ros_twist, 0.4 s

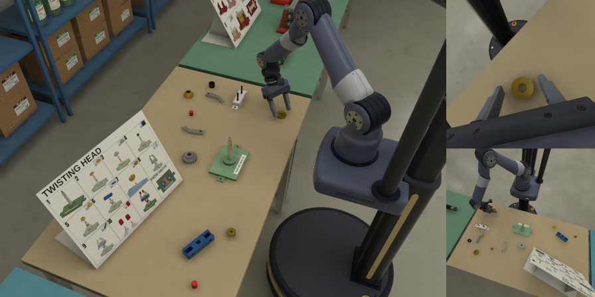R 368 -206 28, -43 29 -85, 55 84 0, 64. Base. Camera 152 1077 1152, 24 -64 -73, -94 -35 0

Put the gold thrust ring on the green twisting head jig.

twist: {linear: {x: -0.001, y: -0.001, z: -0.023}, angular: {x: 0.00, y: 0.00, z: 0.00}}
gripper: {position: 0.064}
cmd_vel: {linear: {x: 0.000, y: 0.000}, angular: {z: 0.000}}
